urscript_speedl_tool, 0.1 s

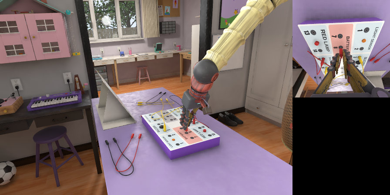R 153 392 720, -15 91 39, -94 -1 -34, 10. Base. Camera 490, -2 34 94, 100 6 0

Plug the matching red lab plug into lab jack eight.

speedl(in_tool([0.000, 0.000, 0.000, 0.00, 0.00, 0.00]), a=5)
rq_move(244)
set_base([0.000, 0.000, 0.00])
